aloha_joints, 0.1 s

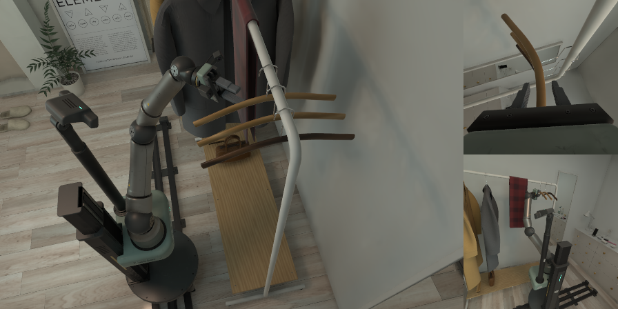R joints -72 44 -133 54 15 53 -55, 477 24 1335, 61 -78 15, -23 1 97, 45. Torso joints 328. Base. Camera 354 -625 2085, 8 52 -85, 98 -20 -4
[-1.248, 0.775, -2.328, 0.947, 0.257, 0.928, -0.962, 0.41, 0.328, 0.000, 0.000, 0.000]

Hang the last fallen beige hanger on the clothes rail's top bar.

[-1.343, 0.822, -2.329, 1.050, 0.173, 0.898, -0.906, 0.44, 0.328, 0.000, 0.000, 0.000]
